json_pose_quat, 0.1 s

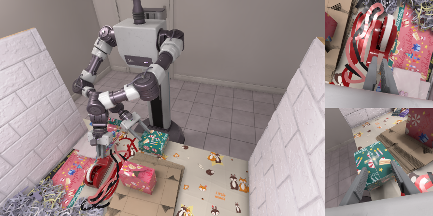R 442 147 75, 24 82 -53, 96 -28 0, 60. L 636 -5 72, 42 3 -90, 9 -100 0, 11. Camera 953 473 789, -70 -29 -66, -34 94 -5
{"right": {"position": [0.442, 0.147, 0.075], "rotation": [0.293, -0.698, -0.525, -0.389], "gripper": 0.060}, "left": {"position": [0.636, -0.005, 0.072], "rotation": [0.008, -0.975, -0.045, -0.218], "gripper": 0.011}}

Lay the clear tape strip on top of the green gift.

{"right": {"position": [0.442, 0.147, 0.069], "rotation": [0.289, -0.700, -0.527, -0.386]}, "left": {"position": [0.627, -0.007, 0.091], "rotation": [0.008, -0.975, -0.045, -0.217], "gripper": 0.000}}
